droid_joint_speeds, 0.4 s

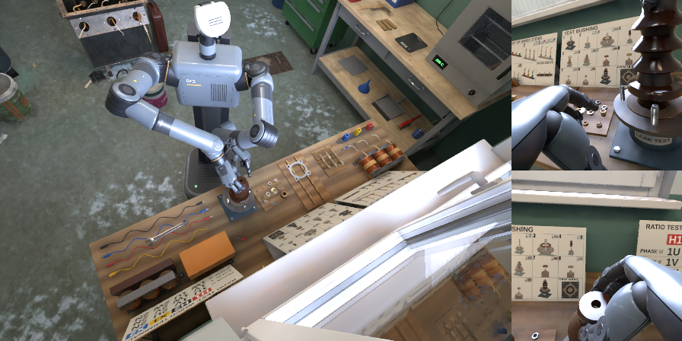R joints 109 37 -103 108 -135 35 -49, 486 153 268, -2 56 -83, 99 14 7, 39, tips 17 17 124, 26 72 124, 6 71 124, -14 43 56. L joints 90 23 -128 126 -136 103 30, 342 165 103, 52 -6 -85, -42 -89 -20, 71, tips 16 13 122, 29 -105 124, 6 -44 75, -13 -40 67. Torso joints 745. Base. Camera 987 66 1344, -46 13 -88, 4 99 12

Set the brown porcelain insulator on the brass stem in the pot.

[0.00, 0.01, 0.00, 0.01, 0.00, 0.00, 0.00, 0.75, 0.000, 0.000, 0.000, 0.000, 0.000, 0.000, 0.000, 0.000, 0.000, 0.000, 0.000, 0.000, -0.02, 0.53, -0.22, 0.23, 0.04, -0.19, 0.36, 0.26, 0.000, 0.000, 0.000, 0.000, 0.000, 0.000, 0.000, 0.000, 0.000, 0.000, 0.000, 0.000, 0.000, 0.000, 0.000, 0.000]
